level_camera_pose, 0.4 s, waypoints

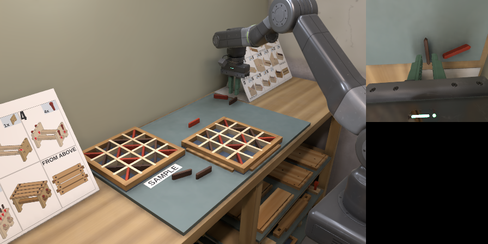R 207 509 1271, 0 100 -1, -77 1 64, 18. Base. Camera 575, -1 46 89, 100 1 0
R552627568500600499423501564018 B500500500

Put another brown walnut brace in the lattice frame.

R552629568499600500421500561018
